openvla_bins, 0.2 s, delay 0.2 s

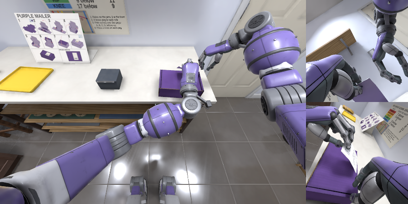R 281 -184 544, 1 56 83, -91 -35 24, 15, tips 15 32 124, 21 61 125, 4 62 126, -13 63 122. L 169 -162 493, 8 -49 87, -4 87 49, 0, tips 15 -43 124, 24 -53 125, 7 -55 124, -10 -43 56. Base. Head 0 56. Camera 491, 0 -56 -83

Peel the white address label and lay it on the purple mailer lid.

128 128 128 128 128 128 39 128 128 128 128 128 128 128 128 128 128 128 128 128 128 128 128 128 128 0 128 128 128 128 128 128 128 128 128 128 128 128 128 128 128 128 128
